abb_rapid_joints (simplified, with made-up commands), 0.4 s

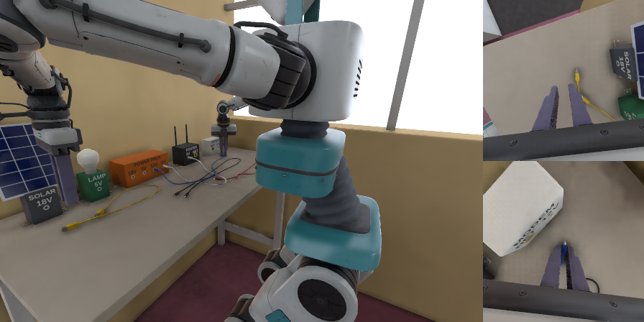R joints 92 48 -115 75 -93 67 83, 558 -401 14, 10 -15 -98, -82 -58 0, 11. L joints 111 56 -122 91 -79 75 110, 491 365 104, 0 0 -100, 99 -16 0, 21. Torso joints 298. Base. Camera -94 585 352, 46 -84 -30, -87 -48 2
T_ROB_R: MoveAbsJ [92.2,48.4,-114.6,74.8,-93.2,66.9,83.5], v10, fine, tool0;
T_ROB_R: g_MoveTo 10.8;
T_ROB_L: MoveAbsJ [111.0,56.5,-122.4,90.7,-78.5,75.5,110.5], v10, fine, tool0;
T_ROB_L: g_MoveTo 20.5;
Set_torso [298.1];
Set_base [0.0,0.0,0.0];

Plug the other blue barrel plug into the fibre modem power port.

T_ROB_R: MoveAbsJ [92.9,49.0,-114.4,75.6,-93.3,67.4,82.6], v10, fine, tool0;
T_ROB_R: g_MoveTo 0.0;
T_ROB_L: MoveAbsJ [111.1,56.5,-122.4,90.8,-78.5,75.5,110.5], v10, fine, tool0;
